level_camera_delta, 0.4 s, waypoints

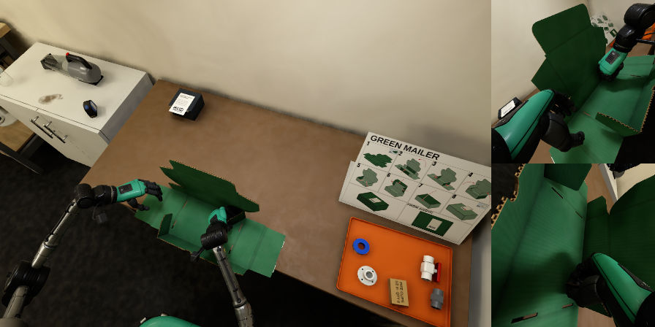R -139 1009 294, 42 90 12, -57 16 80, 0, tips 13 36 124, 20 51 123, 4 49 125, -12 49 121, -28 51 109. L -401 909 351, 29 95 -6, -80 21 -56, 41, tips 15 -19 124, 21 -75 125, 4 -75 125, -12 -76 122, -27 -78 109. Base. Camera 1027, -6 87 48, 100 7 0

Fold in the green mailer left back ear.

R503515497498500500500t503513496i500498500m500498499r500500500l500500500 L480530570485455500500t500500500i500500500m500500500l500500500 B499500500
